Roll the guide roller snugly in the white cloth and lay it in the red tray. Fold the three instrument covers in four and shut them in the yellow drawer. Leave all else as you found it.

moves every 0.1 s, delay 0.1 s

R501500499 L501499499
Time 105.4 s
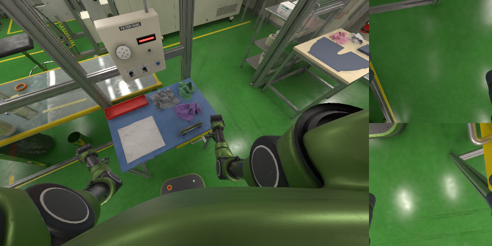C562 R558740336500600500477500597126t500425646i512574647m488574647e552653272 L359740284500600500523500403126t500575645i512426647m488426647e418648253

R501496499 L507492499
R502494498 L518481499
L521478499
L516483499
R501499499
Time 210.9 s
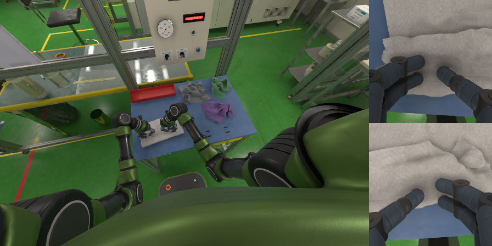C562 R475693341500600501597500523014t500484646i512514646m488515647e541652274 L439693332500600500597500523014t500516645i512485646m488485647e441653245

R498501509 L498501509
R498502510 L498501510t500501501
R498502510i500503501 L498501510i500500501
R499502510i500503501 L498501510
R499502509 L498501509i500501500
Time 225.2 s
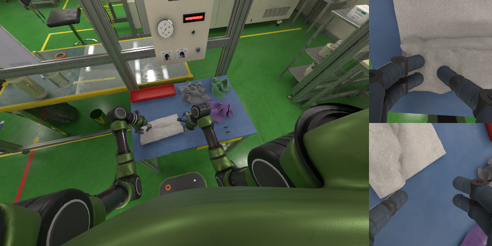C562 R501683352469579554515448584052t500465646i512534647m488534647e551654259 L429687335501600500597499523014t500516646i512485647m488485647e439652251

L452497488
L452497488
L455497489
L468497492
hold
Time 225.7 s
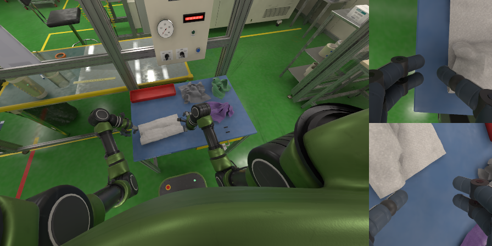C562 R501683352469579554515448584052t500465646i512534647m488534647e551654259 L412686331501600501597499523014t500516646i512485647m488485647e434652252

hold
hold
L501499499
hold
R501500499 L500500499
hold
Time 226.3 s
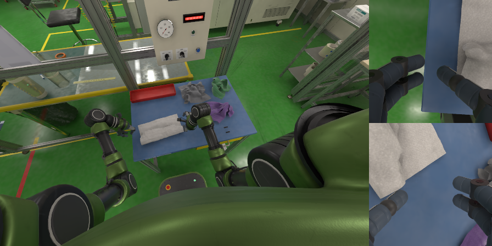C562 R501683352469579554515448584052t500465646i512534647m488534647e551654259 L411686330500600500597500523014t500516646i512485647m488485647e434652252

R501501499e501494498 Le500494499
Re501489497 L501500499e501489498
Re501483496 Le502484497
Re502480496 Le502481497
R500500499e502477496 Le502478497
Re502475496 Le502476497
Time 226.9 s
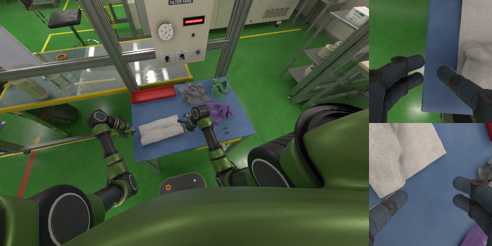C562 R501689352469579554514448584052t500465646i512534647m488534647e552653258 L411692330500600500597500523014t500516646i512485647m488485647e434651251

Re501474496 Le501474498
Re501473497 Le501474498
Re501473497 Le501474499
Re501475498 Le500475499
R501499499e501477499 Le500477500
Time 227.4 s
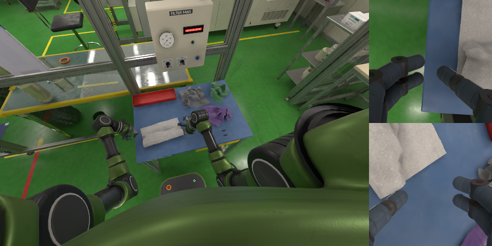C562 R501701352469579554515448584052t500465646i512534647m488534647e552654256 L411704330500600500597500523014t500516646i512485647m488485647e435652250

Re500479499 Le500479500
Re500483500 Le500483501
Re500487500 L500498499e500487501
Le500491501
hold
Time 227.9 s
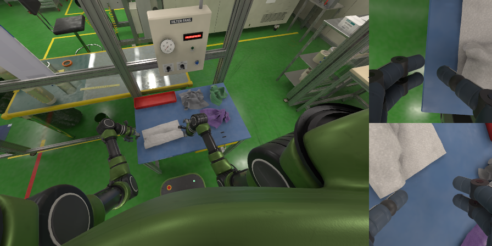C562 R501708352469579554515448584052t500465646i512534647m488534647e552654256 L411711330500600500597500523014t500516646i512485647m488485647e435652250

hold
hold
R488499496499498498500 L501499500
R475499493497496496500
R464500490496494494500
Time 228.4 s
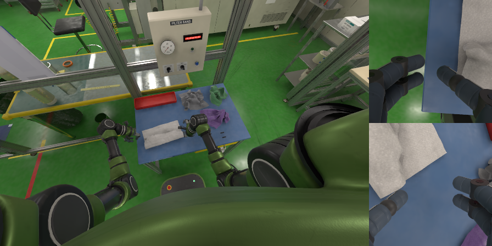C562 R500708351470579553513449585052t500465646i512534647m488534647e552654258 L411711330500600500597500523014t500516646i512485647m488485647e435652250

R461500489495493493500
R461501488495493493500
R461501489495493493500
R462502488495493493500
R462502488494493493500
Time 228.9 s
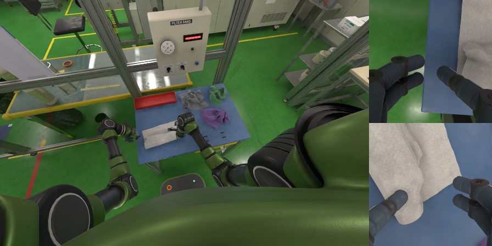C562 R484709347474585545500454589052t500465646i512534647m488534647e546654267 L411711330500600500597500523014t500516646i512485647m488485647e435652250

R462503489494493494500
R462505490493493494500
R463507490492492495500
R463508489491492495500
R463508489491492495500
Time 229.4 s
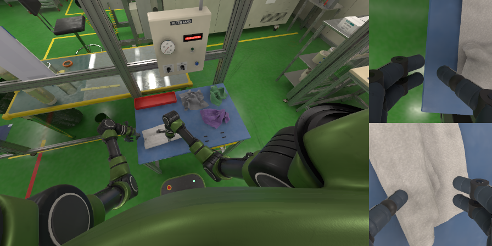C562 R468712342478591534487463592052t500465646i512534647m488534647e535651277 L411711330500600500597500523014t500516646i512485647m488485647e435652250

R465508490492493496500
R476505493494495497500
R488502496
R497500498
hold
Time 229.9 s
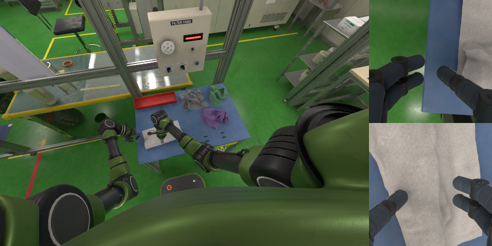C562 R457714339480595523478472594052t500465646i512534647m488534647e526647283 L411711330500600500597500523014t500516646i512485647m488485647e435652250

hold
L501499499
hold
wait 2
R502500500
hold
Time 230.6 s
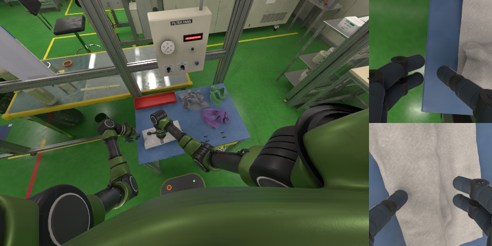C562 R457715339480595523478472594052t500465646i512534647m488534647e526647283 L411711330500600500597500523014t500516646i512485647m488485647e435652250

hold
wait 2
R500500499
R500502500499500500500
R500504500497500500500
R501506501496500499500
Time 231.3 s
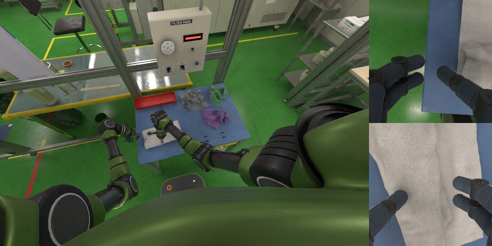C562 R457715339480595522478474594052t500465646i512534647m488534647e526647284 L411711330500600500597500523014t500516646i512485647m488485647e435652250

R501507501496500499500
R500507501497500499500
R500507500497500499500
R500506500497500499500
R501506501496499500500
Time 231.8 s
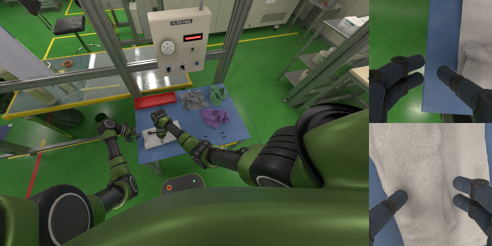C562 R457719340482597517478479595052t500465646i512534647m488534647e523645287 L411711330500600500597500523014t500516646i512485647m488485647e435652250

R501506501496499500500
R501507501496500499500
R500507500497500499500
R500507500497500499500
R501507499497500499500
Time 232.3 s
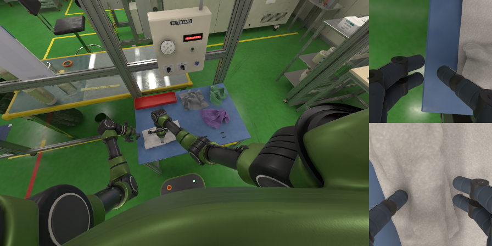C562 R456722340483598511477485596052t500465646i512534647m488534647e521643290 L411711330500600500597500523014t500516646i512485647m488485647e435652250

R501506500496500499500
R501506500
R501507500496500500500
R501507500497500500500
R501505499497500500500
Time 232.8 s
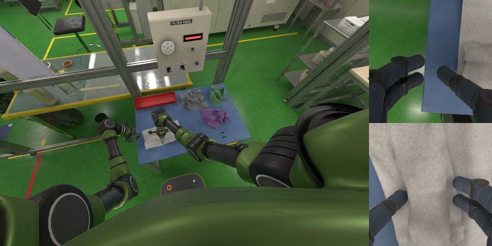C562 R456725340484598507477490597052t500465646i512534647m488534647e518640294 L411711330500600500597500523014t500516646i512485647m488485647e435652250

hold
R501500499
hold
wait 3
Rt500509500i500491500m500494500
Rt500511500i500489500
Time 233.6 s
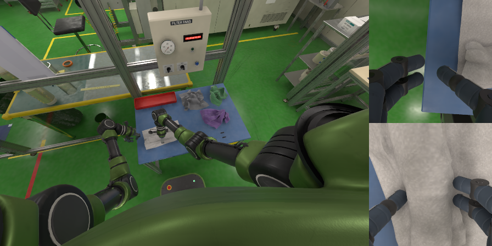C562 R456726340484599505477491597050t500466646i512533647m488533647e517640295 L411711330500600500597500523014t500516646i512485647m488485647e435652250

Rt500506500i500495500
Rt500506499i500495499m500494499
Rt500508498i500494499m500494499
Rt500521492i500483495m500484495
Rt500533485i500474491m500475491
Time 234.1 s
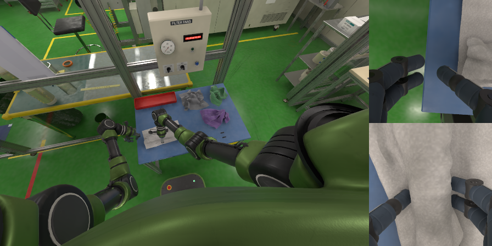C562 R456726340484599505477491597040t500471646i512528647m488528647e517640295 L411711330500600500597500523014t500516646i512485647m488485647e435652250

Rt500537482i500470489m500471489
Rt500536483
hold
hold
hold
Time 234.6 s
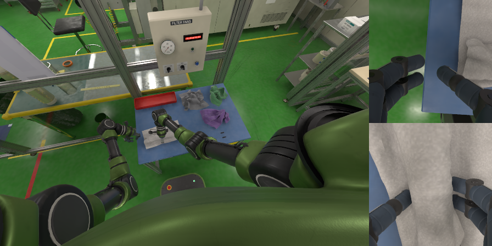C562 R456726340484599505477491597039t500472645i512528647m488528647e517640295 L411711330500600500597500523014t500516646i512485647m488485647e435652250

hold
hold
R501498499
hold
hold
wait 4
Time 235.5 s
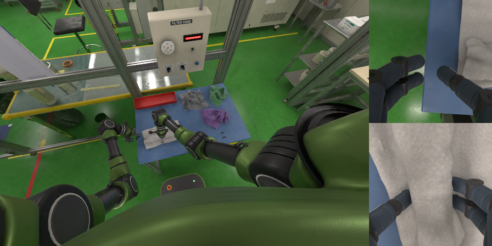C562 R456726340484599505477491597039t500473645i512528647m488528647e517640295 L411711330500600500597500523014t500516646i512485647m488485647e435652250

hold
hold
R501494498
R502490497
R502487496500500499500
R502487495
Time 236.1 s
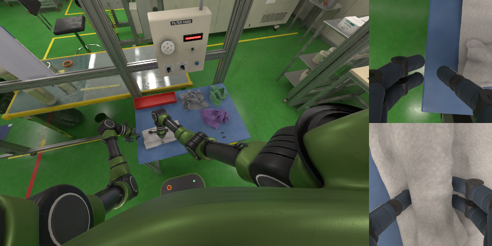C562 R457724340484599505477491597039t500473645i512528647m488528647e518641294 L411711330500600500597500523014t500516646i512485647m488485647e435652250

R502488494
R502489494
R503490493499500500500
R503492492
R503495490498500500500
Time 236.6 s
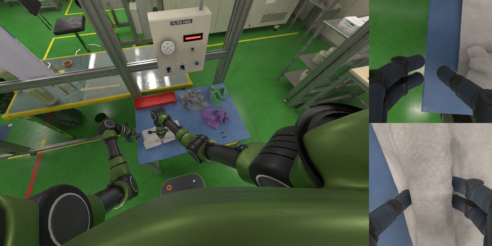C562 R457720338485599505477492597039t500473645i512528647m488528647e520642291 L411711330500600500597500523014t500516646i512485647m488485647e435652250

R504496488
R503496488498500499500
R504497488
R504497488
R504497488498500500500
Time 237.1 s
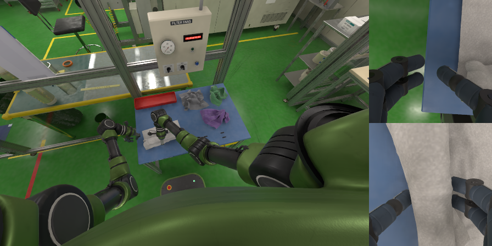C562 R458719333486599502476494597039t500473645i512528647m488528647e522644288 L411711330500600500597500523014t500516646i512485647m488485647e435652250

R504497488
R503497488498500500500
R504499488498500499500
R503499488497500499500
R503500488496500499500
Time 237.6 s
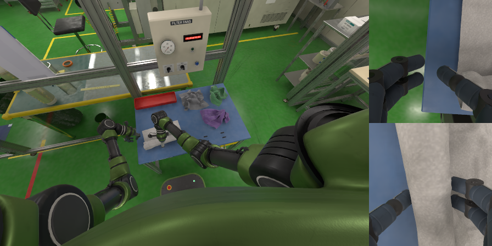C562 R459719328486599499477497597039t500473645i512528647m488528647e524646286 L411711330500600500597500523014t500516646i512485647m488485647e435652250

R503500488496500499500
R504501489496500499500
R504501489
R504501488497500500500
R504501488497500500500
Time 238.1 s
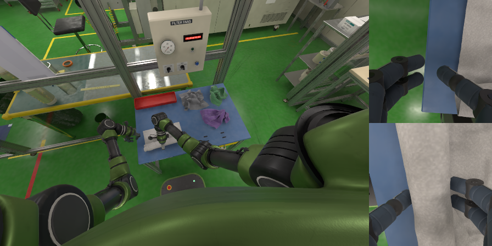C562 R460720324487599495477502597039t500473645i512528647m488528647e524646285 L411711330500600500597500523014t500516646i512485647m488485647e435652250

R504501488496500499500
R503502489
R502501492498501499500
hold
hold
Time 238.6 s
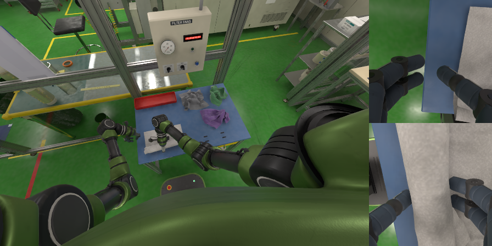C562 R461721319488599491477506597039t500473645i512528647m488528647e525647284 L411711330500600500597500523014t500516646i512485647m488485647e435652250

hold
hold
hold
hold
hold
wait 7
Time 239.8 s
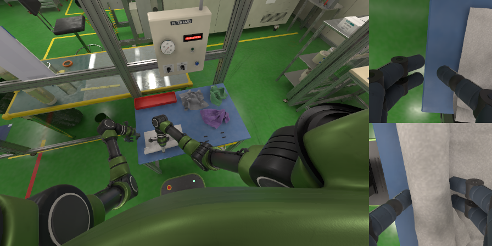C562 R461721319488599491477507597039t500473645i512528647m488528647e525647284 L411711330500600500597500523014t500516646i512485647m488485647e435652250

hold
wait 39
R501499500499500500500
R501501500498499500500
R501502501497499500500
R501502501496500500500
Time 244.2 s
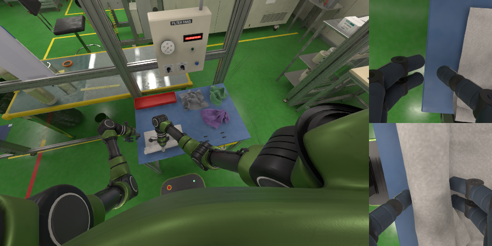C562 R461722320489599489477508597039t500473645i512528647m488528647e524646285 L411711330500600500597500523014t500516646i512485647m488485647e435652250

R501502501496500499500
R500502501496500499500
R500502501495500499500
R500503501494500499500
R500502502494500499500
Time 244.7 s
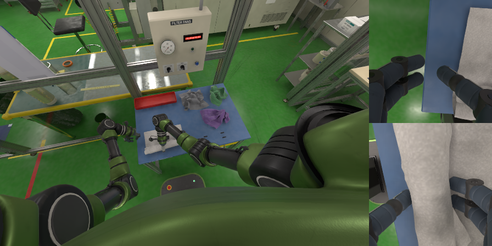C562 R461723320490598482477515596039t500473645i512528647m488528647e521643289 L411711330500600500597500523014t500516646i512485647m488485647e435652250

R501502502494500498500
R501501502495500499500
R502500502495500499500
R501500502
R501501502
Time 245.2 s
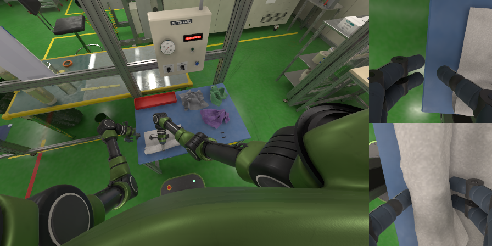C562 R461725321491596474477523595039t500473645i512528647m488528647e517639295 L411711330500600500597500523014t500516646i512485647m488485647e435652250

R501502501499500499500
R501502501
hold
hold
hold
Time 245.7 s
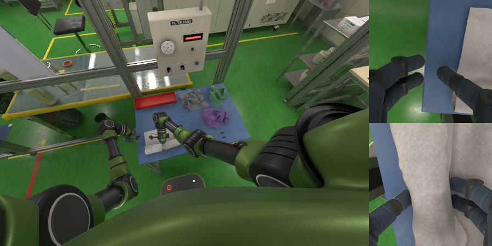C562 R461726322492596473477524594039t500473645i512528647m488528647e515638297 L411711330500600500597500523014t500516646i512485647m488485647e435652250

R501499499
hold
hold
hold
hold
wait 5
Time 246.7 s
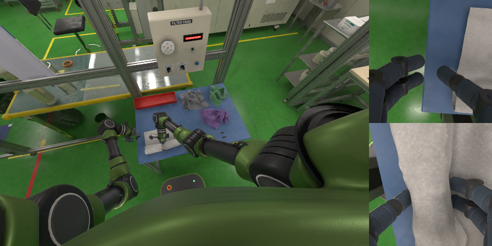C562 R461726322492596473477524594039t500473645i512528647m488528647e515637297 L411711330500600500597500523014t500516646i512485647m488485647e435652250

hold
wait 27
R501500500
hold
R501500500
R501500499
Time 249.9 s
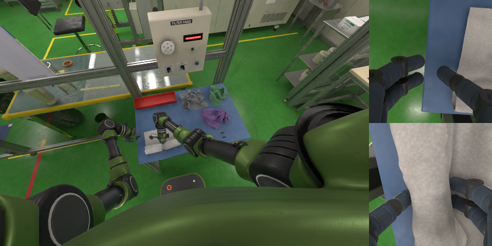C562 R461726322492596474477524594039t500473645i512528647m488528647e515637298 L411711330500600500597500523014t500516646i512485647m488485647e435652250

hold
Rm500472490
hold
hold
hold
R501498499
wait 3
R501500499
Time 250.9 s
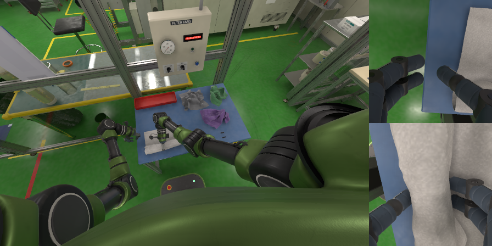C562 R461726322492596473477524594039t500473645i512528647m488528647e515637297 L411711330500600500597500523014t500516646i512485647m488485647e435652250

Rt500530487i500475491m500476492
Rt500513496i500489497m500489497
Rt500497500i500502499m500502499
Rt500493501i500505500m500505500
Rt500492500i500506500m500507500
Rt500493500
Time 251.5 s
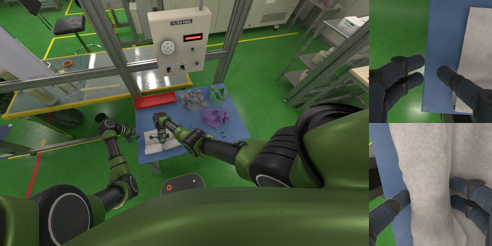C562 R461726322492596474477524594049t500466645i512533647m488530646e515637297 L411711330500600500597500523014t500516646i512485647m488485647e435652250

Rt500498500i500502500m500507501
Rm500507501
R501499500m500507501
Rm500507501
Rm500507501
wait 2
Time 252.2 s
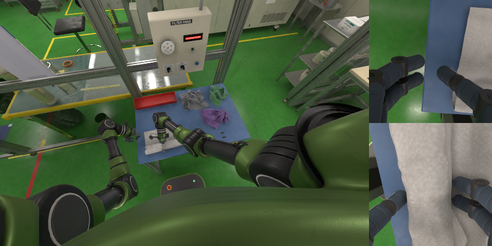C562 R461726322492596474478524594051t500465645i512534647m488533646e514637298 L411711330500600500597500523014t500516646i512485647m488485647e435652250

R502498499506500502500m500506501 L501499498
R502495498512500504500 L502499497
R503492496516500505500m500505501 L503499496
R503489496518500505500m500500501 L504498495
R503487497519500505500m500496500 L504498495
R502486497519500505500 L504499495
